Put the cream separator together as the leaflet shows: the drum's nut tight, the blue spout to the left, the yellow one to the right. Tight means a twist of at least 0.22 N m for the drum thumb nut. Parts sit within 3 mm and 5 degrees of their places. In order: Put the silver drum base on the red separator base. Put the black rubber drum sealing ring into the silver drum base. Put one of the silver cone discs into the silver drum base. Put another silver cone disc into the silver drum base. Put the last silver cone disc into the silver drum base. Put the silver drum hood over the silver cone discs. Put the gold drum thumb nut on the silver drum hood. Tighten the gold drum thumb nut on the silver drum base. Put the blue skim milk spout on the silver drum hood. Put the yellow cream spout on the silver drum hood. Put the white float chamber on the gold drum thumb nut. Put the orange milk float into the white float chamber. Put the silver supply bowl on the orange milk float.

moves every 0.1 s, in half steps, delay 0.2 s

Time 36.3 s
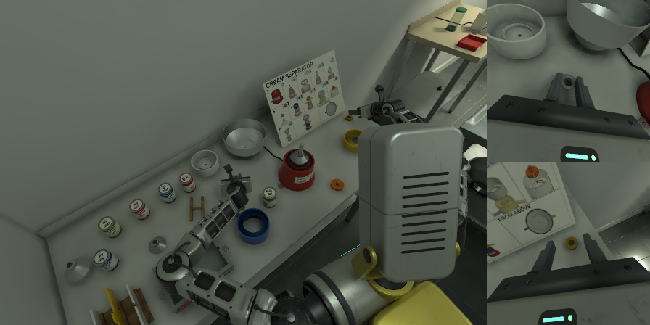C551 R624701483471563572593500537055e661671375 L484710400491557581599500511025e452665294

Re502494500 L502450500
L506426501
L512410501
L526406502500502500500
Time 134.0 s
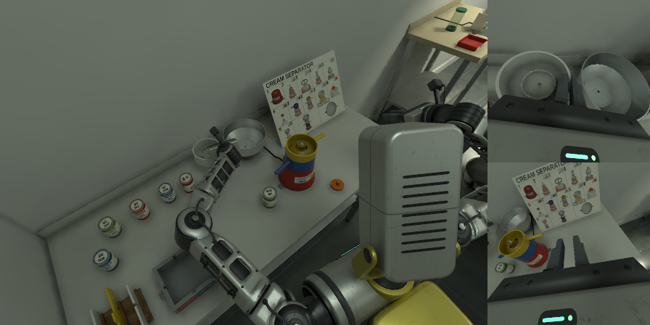C551 R613642407463557573589500545018e687654346 L469685424470554578593500536005e465644313

L584438484500524500500e503464488
L588442482500524500500
L590446480500524500500
L592452481500526500500
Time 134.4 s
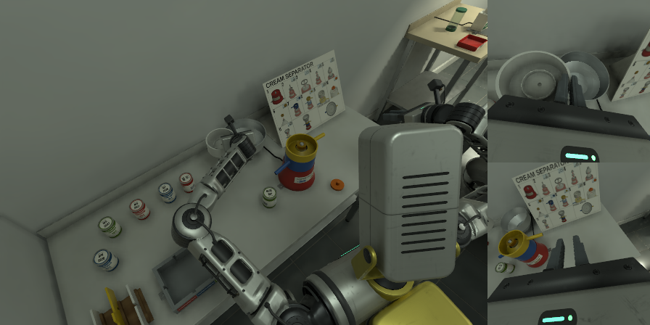C551 R613642407463557573589500545018e687654346 L487670421481554582597500523005e466634311

L594454481500526500500
L596456481500524500500e518470504
L596458479500524502500e522470506
L594462479500524502500e521476508
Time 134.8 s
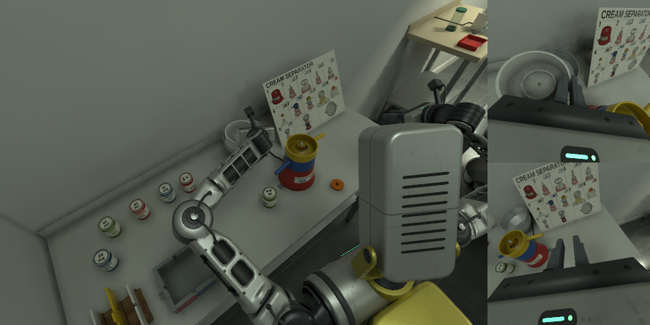C551 R613642407463557573589500545018e687654346 L508659416497554584600499504005e468629311

L584468482500520500500e521482508
L574472485502516500500e521482508
L580472481
L590470478500502500500
